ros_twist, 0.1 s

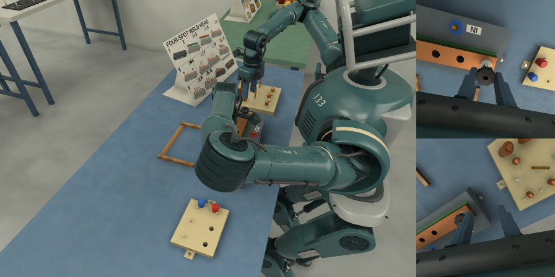R 357 -194 139, 0 -1 -100, -32 -95 1, 44. L 355 131 122, -1 0 -100, 0 100 0, 32. Base. Camera 184 723 736, 26 -69 -68, -94 -35 -1

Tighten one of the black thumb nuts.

right_twist: {linear: {x: -0.002, y: 0.115, z: 0.004}, angular: {x: 0.03, y: 0.01, z: 0.70}}
right_gripper: {position: 0.044}
left_twist: {linear: {x: 0.000, y: 0.000, z: 0.000}, angular: {x: 0.00, y: 0.00, z: 0.00}}
left_gripper: {position: 0.000}
cmd_vel: {linear: {x: 0.000, y: 0.000}, angular: {z: 0.00}}
